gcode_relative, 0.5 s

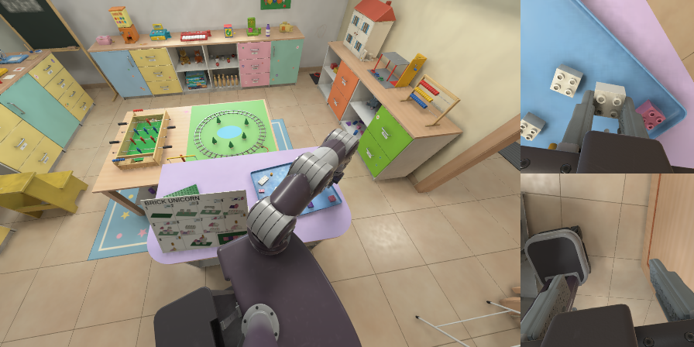R 323 -433 1031, 0 0 -100, 0 -100 0, 94. L 514 357 842, 0 0 -100, 41 -91 0, 30. Base. Head 65 56. Camera -26 64 1673, 24 51 -83, 91 -42 0

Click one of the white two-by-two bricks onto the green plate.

T2 G91 G1 X-103.6 Y44.9 Z5.0 A-0.3 B-0.2 C-4.0 S0.2
